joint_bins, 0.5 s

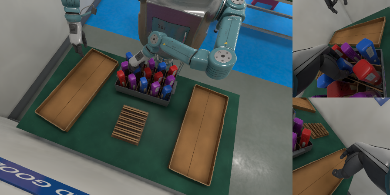R joints 63 99 -51 131 83 -55 23, 402 -370 1031, 0 -1 -100, 97 26 0, 30, tips 16 16 124, 15 78 125, 7 44 74. L joints 98 5 -103 118 47 -68 81, 354 -108 937, -1 -1 -100, -73 69 0, 22, tips 15 -21 124, 15 -72 125, 7 -45 62. Torso joints 294. Base. Camera 777 69 1642, -37 -9 -93, -34 94 5

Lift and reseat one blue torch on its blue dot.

128 128 128 128 128 128 128 79 128 128 128 128 128 128 128 128 128 128 128 129 128 129 128 128 63 127 142 131 127 115 131 128 128 128 128 128 128 128
